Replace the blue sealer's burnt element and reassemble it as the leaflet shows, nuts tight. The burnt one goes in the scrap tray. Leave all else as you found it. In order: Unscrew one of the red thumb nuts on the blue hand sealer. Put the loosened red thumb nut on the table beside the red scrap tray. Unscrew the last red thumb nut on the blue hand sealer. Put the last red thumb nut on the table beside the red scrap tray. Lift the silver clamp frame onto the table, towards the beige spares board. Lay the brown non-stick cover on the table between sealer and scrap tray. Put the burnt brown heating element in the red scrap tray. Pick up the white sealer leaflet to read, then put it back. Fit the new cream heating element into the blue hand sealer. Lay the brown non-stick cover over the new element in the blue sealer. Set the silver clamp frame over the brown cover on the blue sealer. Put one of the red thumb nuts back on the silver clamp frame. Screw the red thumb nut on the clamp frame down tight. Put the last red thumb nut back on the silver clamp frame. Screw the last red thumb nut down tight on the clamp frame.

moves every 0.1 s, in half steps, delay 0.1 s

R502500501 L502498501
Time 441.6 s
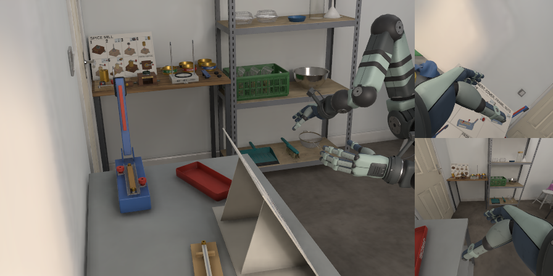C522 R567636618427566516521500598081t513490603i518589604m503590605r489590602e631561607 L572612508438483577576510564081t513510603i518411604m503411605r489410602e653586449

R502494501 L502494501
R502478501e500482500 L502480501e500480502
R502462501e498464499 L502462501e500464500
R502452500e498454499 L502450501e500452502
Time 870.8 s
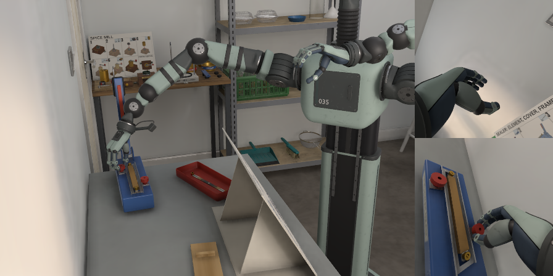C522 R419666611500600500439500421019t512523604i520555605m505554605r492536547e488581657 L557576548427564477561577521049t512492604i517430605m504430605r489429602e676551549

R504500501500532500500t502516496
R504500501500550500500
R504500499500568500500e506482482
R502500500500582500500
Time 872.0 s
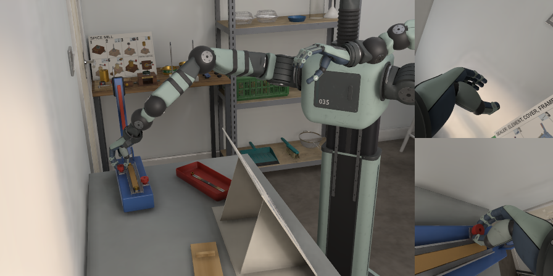C522 R420666610500600500414500551019t511522605i520554605m505553605r492536547e492584629 L558576547427564477561577521049t512492604i517430605m504430605r489429602e676551549

R500500502
hold
Rt503513497i499494498m500496499
R500500502500498498500t501504499i500498499m500499499
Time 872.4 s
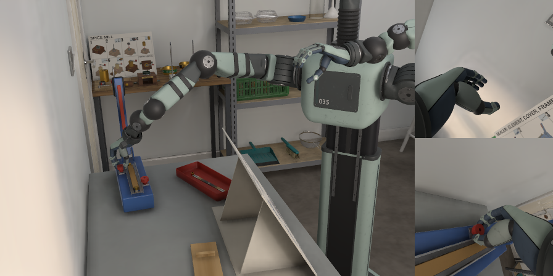C522 R420666610499600500417499556019t512522605i520554605m505553605r492536547e493586626 L558576548427564477560577521049t512492604i517430605m504430605r489429602e676551549

R502500501500494498500t499500500i500501500m500501500
R502500501500480500500t500499500
R502500501500466500500m500501500
R502498501500444500500t500499500i500501500m500501500
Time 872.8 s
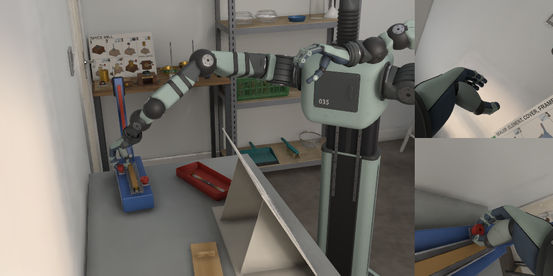C522 R420667610500600500414500551022t511521605i520555605m505554605r492536547e492584628 L557576548427564477561577521049t512492604i517430605m504430605r489429602e676551549

R502498500500424498500t500497500i500503500m500503500
R502498500498410499500t500495499i500506500m500507500r500499503
R502498500498404499500t501497500m500506500r500498505
R502498500498406500500t501499500r500499506
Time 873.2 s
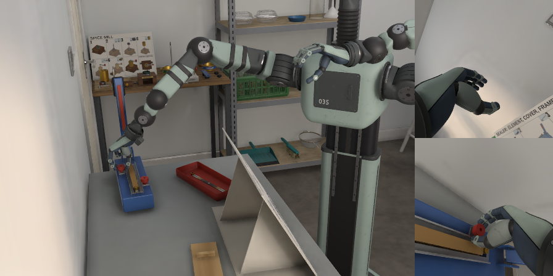C522 R419666610500600501400500503028t511518605i520559605m505558605r492535547e490577643 L557576548427564477560577521049t512492604i517430605m504430605r489429602e676551549

R501498498498410500500m500501500r500499505
R503498497498408500500r500500504
R502496500498410500500t500501500
R503496503500440500500
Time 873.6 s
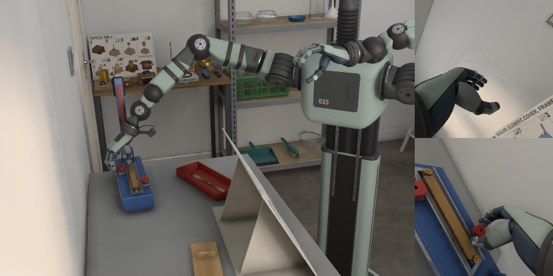C522 R419666610500600500420500439032t512516605i520562605m505562605r492534554e489579655 L557576548427564477561577521049t512492604i517430605m504430605r489429602e676551549

hold
hold
hold
hold
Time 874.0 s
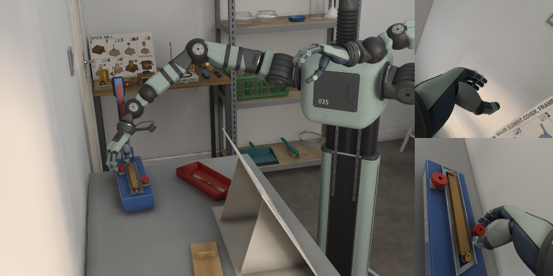C522 R419666610500600500439500421032t512517605i520562605m505562605r492534555e488582657 L557576548427564477561577521049t512492604i517430605m504430605r489429602e676551549

Rt500503500i500498500m500498500
R502498501500502500500t500506500i500495500m500495500
R502498501500504500500i500495500m500495500
R502496501500508500500t500505500i500494500m500495500
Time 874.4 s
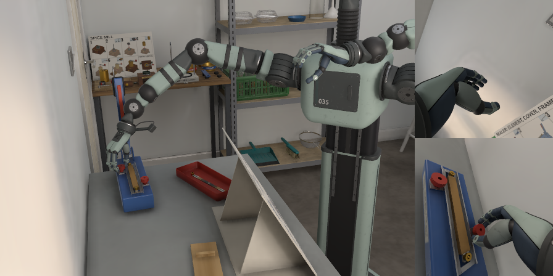C522 R419666610500600500438500421025t512520605i520558605m505558605r492534555e488582657 L557576548427564477561577521049t512492604i517430605m504430605r489429602e676551549

R504496499500518500500t500504499i500499500m500499500
R504498499500534500500t501511497i499497499m500497498r500500499
R502498500500562500500t502519493i499493497m500493496r500500497e507478488
R502496500500586502500t503522492i499491497m500491496
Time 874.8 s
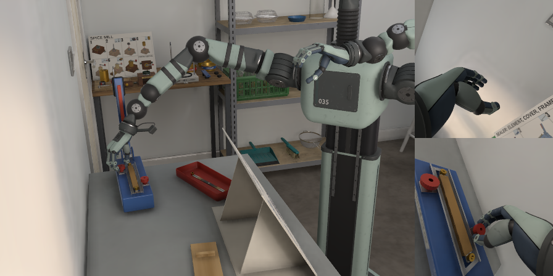C522 R419667611501600500425501434020t512523604i520556605m505555605r492534555e489580656 L557576548427564477561577521049t512492604i517430605m504430605r489429602e676551549

R502496500500598502500r500500498
R500496500500600502500t504521493i498490497m499491497r500500498
R500494500502602501500r500500498
R500494502503600503500r500500498
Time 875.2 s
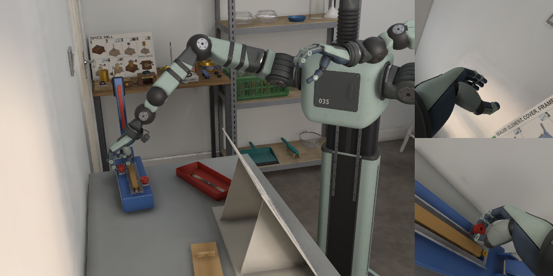C522 R419667610501600500400501498018t511524604i520555605m505554604r492534551e490577647 L558576548427564477561577521049t512492604i517430605m504430605r489429602e676551549

R501494504503590503500
R501494504500572502500t504522492r500500498
R501494504500542502500
R501494504500516502500
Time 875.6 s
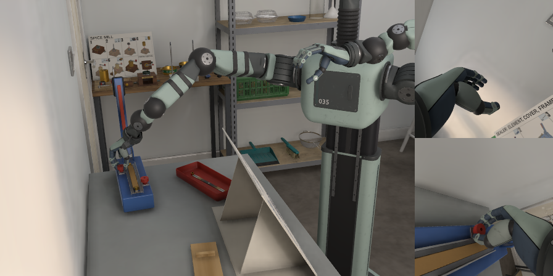C522 R420667610500600500415500553018t512524604i519555605m504554604r492534549e492584629 L557576547427564477561577521049t512492604i517430605m504430605r489429602e676551549

Rr500501499
hold
Rt503517495i499493498m500494498
Rt501506498i500497499m500498499
R501496504500496500500t500499500i500501500m500501500r500499501
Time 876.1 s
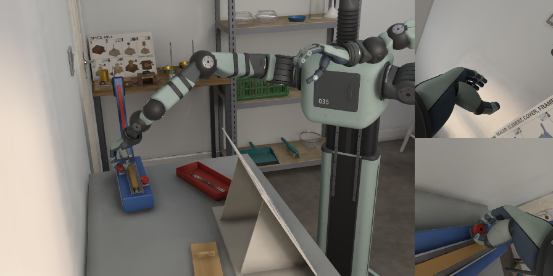C522 R420667610500600500417500556019t512523604i519555605m504554605r492535548e493586626 L557576548427564477561577521049t512492604i517430605m504430605r489429602e676551549

R501496504500482500500
R502496501500466500500i500501500m500501500
R502496501500442500500t500501500i500501500m500501500
R502498501498424500500t500499500i500503500m500503500
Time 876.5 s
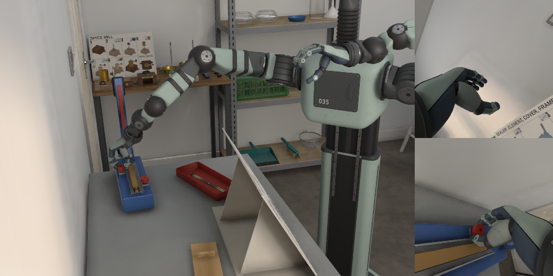C522 R419667610500600501408500540023t512521605i520556605m504556605r492534549e492583630 L557576548427564477561577521049t512492604i517430605m504430605r489429602e676551549

R502500501498410499500t500496499i500505500m500505500r500500502
R502500500500404498500t500495499i500504500r500500504
R502498500498406500500t500497500m501503500r500500505
R504498499498410500500t501500500e493514563
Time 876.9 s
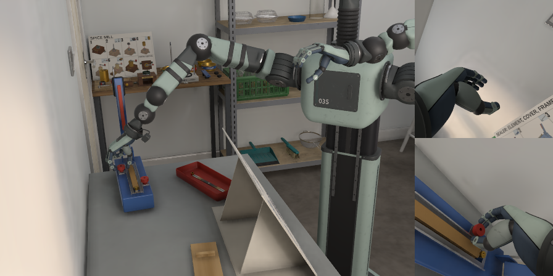C522 R419666610500600501403500477031t512517604i520561605m504560605r492534552e490576647 L557576548427564477561577521049t512492604i517430605m504430605r489429602e676551549

R504498499498408499500r500500502
R502496500498410500500r500500501
R503498503500440500500r500500501
R503498503500476500500
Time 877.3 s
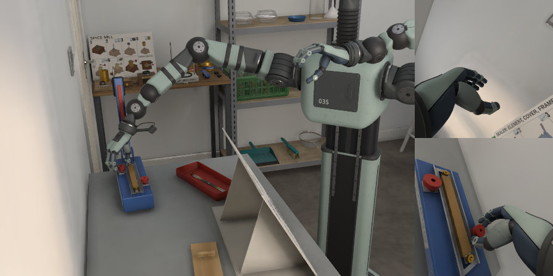C522 R419666610500600500436500423031t513517604i520561605m505561605r492534555e489581657 L557576548427564477561577521049t512492604i517430605m504430605r489429602e676551549

hold
hold
hold
hold
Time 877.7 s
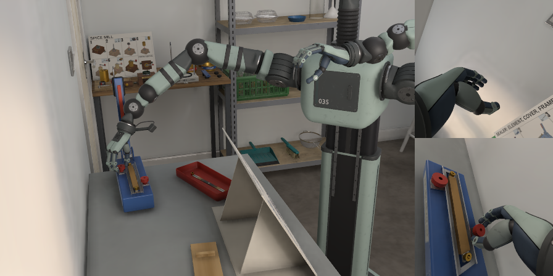C522 R419666610500600500439500420031t513517604i520561605m505561605r492534555e488582658 L558576548427564477560577521049t512492604i517430605m504430605r489429602e676551549

Rt500502501i500498501m500497501
R502498500500502500500t500504501i500496501m500496501
R504496499500504500500t500504500i500496500m500495500
R504496501500508500500t500505500i500494500m500495500
R504496501500518500500t500503499i500497499m500498499
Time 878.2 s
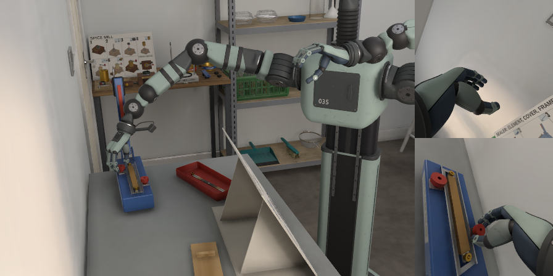C522 R419666610500600500438500421025t513520605i520558606m505557606r492534555e488582658 L557576548427564477561577521049t512492604i517430605m504430605r489429602e676551549

R502498501500534500500t501510498i500495499m500497499r500500499
R502498500500562500500t502518495i499492498m500493497r500500497
R502496500502586501500t503522493i499490497m500491496
R502496500502598501500r500500498
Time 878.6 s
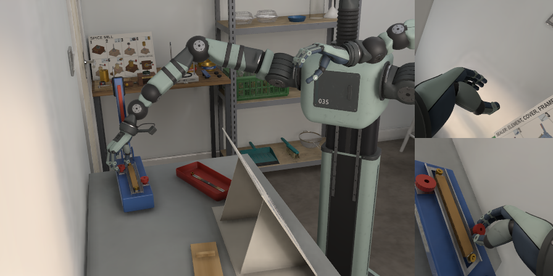C522 R419667611501600500420500440019t512523604i520555605m505554605r492534554e489579656 L557576548427564477561577521049t512492604i517430605m504430605r489429602e676551549

R502496501500600502500t503523492i498488496m499490496r500500498
R502496501500602502500r500500498
R502496501502600501500r500500498
R503496503502588501500r500500498
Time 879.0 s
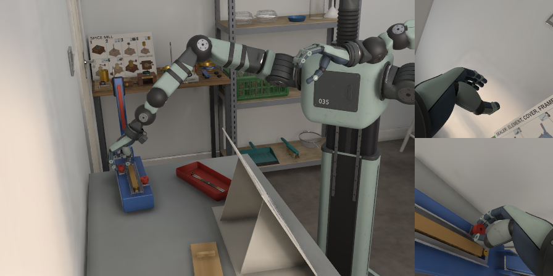C522 R419667610500600499400500508018t512523604i520554605m505554604r492534551e490578642 L557576548427564477561577521049t512492604i517430605m504430605r489429602e676551549

R503496503500572502500t504522493i498490497m500491497r500500498
R503496503500542502500t503520493m500492497r500501498
Rt503519494i499491497m500493497
Rt503516495i499492498m500494498
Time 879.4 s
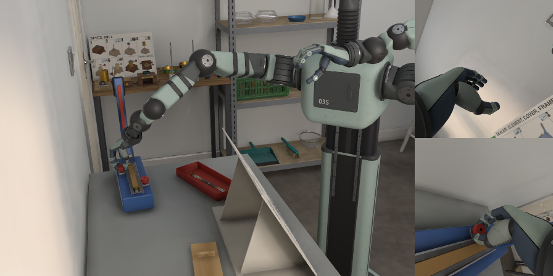C522 R420667610500600500417500555018t512523604i520554605m505554605r492534548e492586627 L557576547427564477561577521049t512492604i517430605m504430605r489429602e676551549

R503496503500500500500t503515496i499493498r499501499
Rt502511497i499495498m500496498r500501499
Rt500504499i500498499m500499499r501500500
R502496501500494500500t499500500i499500500m500501500r501499501
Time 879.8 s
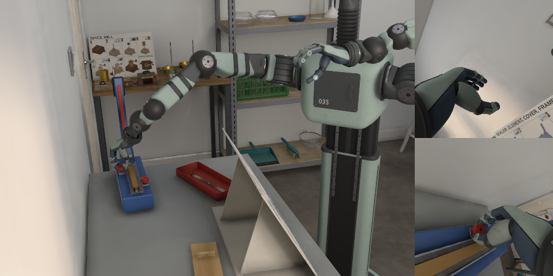C522 R420667610500600500417500556019t513523605i520554605m505554605r491536547e493586627 L557576548427564477561577521049t512492604i517430605m504430605r489429602e676551549

R502496501500480500500t499500500i500501500r500499501
R502496501500466500500t499500500m500501500
R502498501500444500500t500500499i500501500m500501500
R502498501500424500500t500498500i500503500m500503500
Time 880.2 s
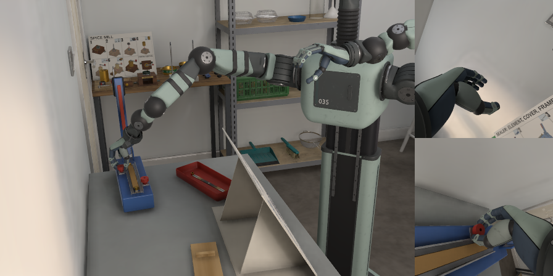C522 R420667610500600500411500545022t513521605i520556605m505555605r492535548e492583631 L557576548427564477561577521049t512492604i517430605m504430605r489429602e676551549

R502498501500410498500t500495499i500505500m500505500r500500502
R502500500498404499500m500505500r500499504e489490591
R502500500498406499500t500498500r500499505
R502498500498408500500r500499505
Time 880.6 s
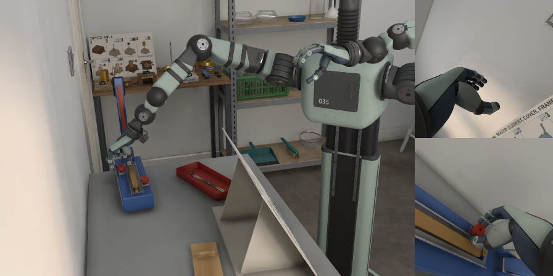C522 R419666610500600501401500485031t513517604i520560605m505560605r492534550e490577648 L558576548427564477560577521049t512492604i517430605m504430605r489429602e676551549

R504496499498406500500
R504496499498410500500t500501500
R503498503500442500500
R503498503500478500500
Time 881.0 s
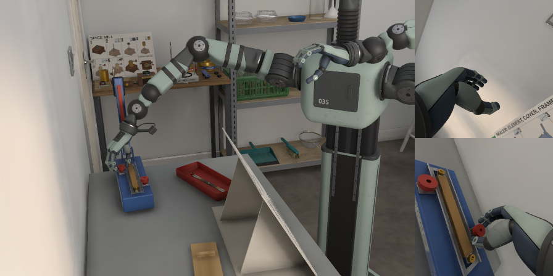C522 R419666610500600500432500427032t513517604i520561605m505561605r492533555e489581657 L557576548427564477561577521049t512492604i517430605m504430605r489429602e676551549

hold
hold
hold
Rt500502500i499498500m500498500
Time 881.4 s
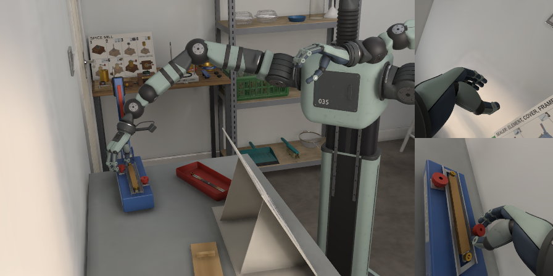C522 R419666610500600500439500420031t513517604i520561605m505561605r492533555e488582658 L557576548427564477561577521049t512492604i517430605m504430605r489429602e676551549

R502498500500502500500t500505500i499495500m500495500
R502498500500504500500
R502496501500508500500t500504500i500495500m500495500
R502496501500518500500t500501500i500499500m500499500
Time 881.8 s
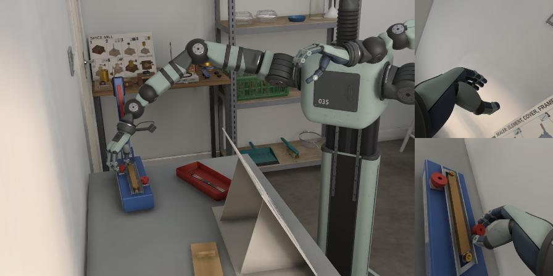C522 R419667610500600500438500421024t513520604i520557605m505557605r492533555e488582657 L557576548427564477561577521049t512492604i517430605m504430605r489429602e676551549

R504496501500534500500t501508498i500497499m500497499r500501499
R504498499500562500500t501517495i499493498m500494497r500500498
R502498500500586502500t503522493i499490497m500491496r500500497
R502496500500598502500t503520493
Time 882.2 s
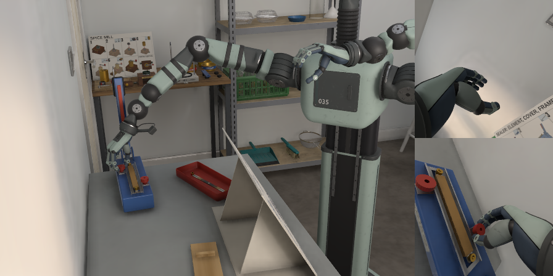C522 R419667611501600500420501440020t512522604i520555605m505555605r492534554e489579656 L557576548427564477561577521049t512492604i517430605m504430605r489429602e676551549

R502496501502600501500t504521493i498490497m500490497r500500498
R500496502502602501500t504521493i498489497r500500498
R500496502502600501500r500500498
R503496503500590502500r500500498
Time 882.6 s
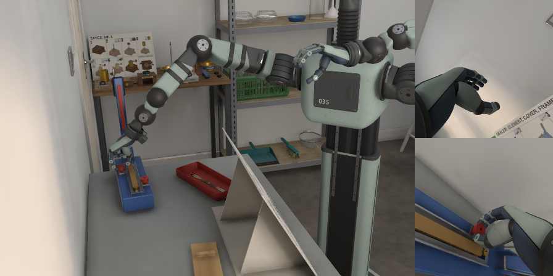C522 R419667610501600500400501508018t512523604i520554605m505554605r492534551e490578642 L557576548427564477561577521049t512492604i517430605m504430605r489429602e676551549

R503496503500572502500
R503496503500542502500t504520493i498491497m499492496r500501498
Rt504517495i499493498m499493497
Rt503515496i499494498m500495498
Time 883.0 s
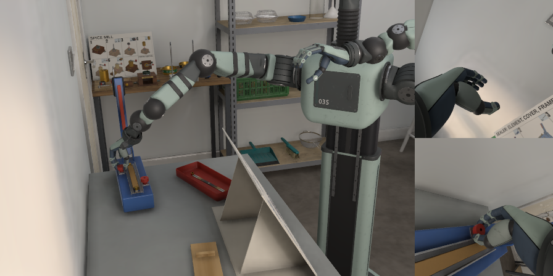C522 R420667610500600500417500555018t512523604i520554605m505554605r492534549e493586627 L557576547427564477561577521049t512492604i517430605m504430605r489429602e676551549

Rt503517495i499493498m500494498r499501499
Rt502514496i499494498m500495498r500501499
Rt501505499i500498499m500498499r501500500
R502496501500494500500t500499500i499500500m499500500r501499501
